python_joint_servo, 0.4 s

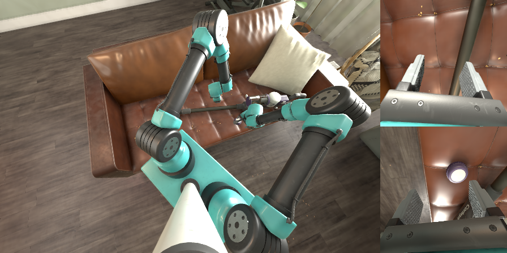R joints -11 75 109 -105 19 129, 569 13 590, 8 4 -100, 23 97 6, 80. L joints 11 62 107 38 -21 83, 579 284 618, 41 -1 -91, -63 -73 -27, 62. Camera 10 39 1475, 26 25 -93, 69 -72 0
right.servo_j([-0.193, 1.301, 1.905, -1.828, 0.328, 2.256])
right.gripper.move(0.080)
left.servo_j([0.185, 1.079, 1.869, 0.659, -0.368, 1.442])
left.gripper.move(0.062)

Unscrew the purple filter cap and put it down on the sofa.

right.servo_j([-0.173, 1.269, 1.956, -1.947, 0.329, 2.355])
